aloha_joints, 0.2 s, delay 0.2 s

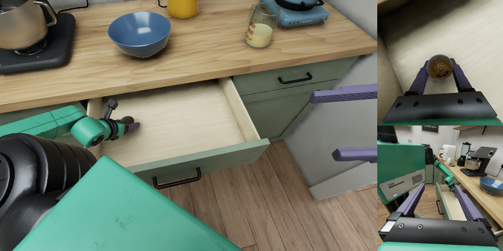R joints 45 44 -33 97 -40 93 -67, 329 -52 1158, -49 85 -18, 87 50 0, 80. L joints 109 126 -143 109 -139 20 31, 325 446 756, 63 19 -75, 29 -96 0, 50. Torso joints 746. Camera 111 38 1364, 45 29 -84, 54 -84 0
[1.899, 2.202, -2.498, 1.898, -2.419, 0.354, 0.534, 0.63, 0.782, 0.763, -0.568, 1.694, -0.704, 1.630, -1.175, 1.00, 0.746]

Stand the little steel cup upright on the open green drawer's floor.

[1.902, 2.200, -2.503, 1.895, -2.420, 0.353, 0.535, 0.90, 0.783, 0.763, -0.568, 1.693, -0.704, 1.631, -1.175, 1.00, 0.746]
